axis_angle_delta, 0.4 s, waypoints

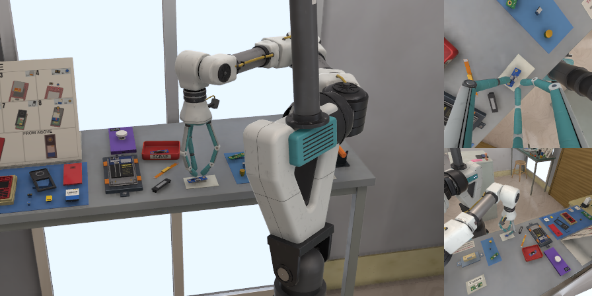R 409 -70 43, -8 4 -100, -91 41 9, 21, tips 0 -26 199, 11 6 200, -10 6 200. Base. Camera -672 978 901, 61 -64 -46, -72 -69 0

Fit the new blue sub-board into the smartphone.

gripper: 1.4; thumb: 0.0 0.0 0.0; index: -0.5 -0.3 -0.1; middle: 0.5 -0.2 0.0
base: 0.0 0.0 0.0
